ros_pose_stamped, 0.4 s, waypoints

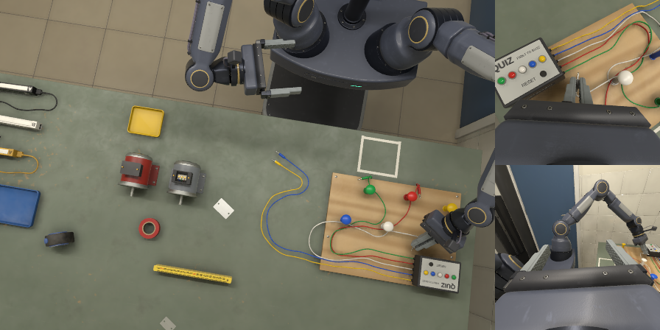R 290 -158 1152, -30 95 -7, 95 30 5, 110. L 633 308 878, 49 -32 -81, -55 -84 0, 6. Base. Camera 674 -182 2056, -14 -4 -99, -21 98 -1
right_pose: {position: {x: 0.2896, y: -0.1583, z: 1.1516}, orientation: {x: -0.418, y: -0.600, z: -0.416, w: 0.541}}
right_gripper: {position: 0.1100}
left_pose: {position: {x: 0.6332, y: 0.3084, z: 0.8777}, orientation: {x: 0.911, y: -0.272, z: 0.296, w: 0.089}}
left_gripper: {position: 0.0063}
base: {forward: 0.0000, left: 0.0000, turn_left: 0.000}

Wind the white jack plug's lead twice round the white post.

right_pose: {position: {x: 0.2899, y: -0.1584, z: 1.1515}, orientation: {x: -0.418, y: -0.600, z: -0.416, w: 0.540}}
left_pose: {position: {x: 0.5785, y: 0.3272, z: 0.8803}, orientation: {x: 0.916, y: -0.284, z: 0.271, w: 0.085}}
left_gripper: {position: 0.0003}
base: {forward: -0.0001, left: 0.0006, turn_left: 0.000}
